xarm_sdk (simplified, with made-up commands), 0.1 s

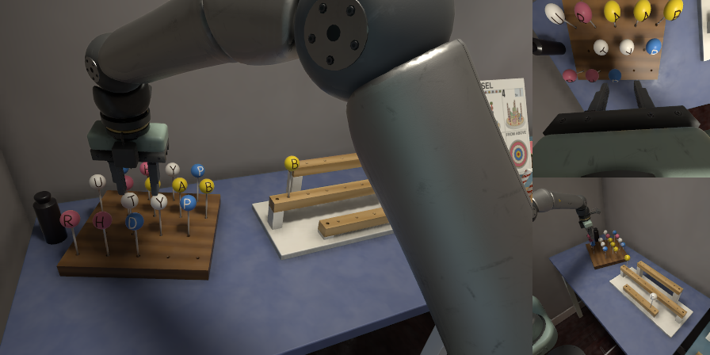R 591 267 197, 14 -1 -99, -29 -96 -3, 45. Base. Camera 45 266 543, 78 -35 -52, -37 -93 6
arm.set_servo_cartesian([591.1, 267.2, 197.2, -178.1, -7.9, -17.0])
arm.set_gripper_position(350)
base.move(0.0, 0.0, 0.0)

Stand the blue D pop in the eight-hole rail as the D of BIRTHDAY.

arm.set_servo_cartesian([595.6, 282.6, 171.8, -177.5, -7.8, -17.4])
